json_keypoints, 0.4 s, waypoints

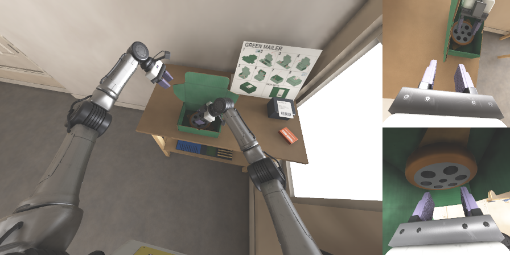R 607 44 71, 0 62 -79, -100 0 0, 58. L 688 231 216, 0 -63 -78, -100 1 0, 40. Base. Head 12 63. Camera 221 13 690, 45 9 -89, 20 -98 0
{"right": {"points": [606.6, -29.6, 165.0, 645.7, 44.3, 70.5, 567.8, 44.5, 70.6]}, "left": {"points": [688.0, 306.6, 309.7, 657.4, 231.4, 216.3, 717.8, 231.0, 216.4]}, "base": [0.0, 0.0, 0.000], "head": [0.202, 1.098]}

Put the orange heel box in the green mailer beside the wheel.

{"right": {"points": [619.4, -97.2, 210.0, 652.3, -16.1, 115.7, 564.3, -44.0, 106.6]}, "left": {"points": [688.9, 306.2, 310.2, 658.4, 231.0, 216.8, 718.8, 230.6, 216.9]}, "base": [-0.1, 0.0, 0.000], "head": [0.202, 1.097]}
